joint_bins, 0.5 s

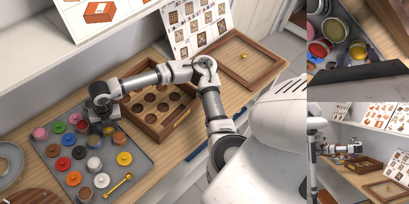R joints 47 94 -88 112 -85 90 -81, 694 78 32, 0 1 -100, -56 -83 -1, 49. Torso joints 562. Base. Camera 205 351 967, 39 -42 -82, -73 -68 1

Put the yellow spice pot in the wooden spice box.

130 136 138 125 139 135 125 89 128 128 128 128
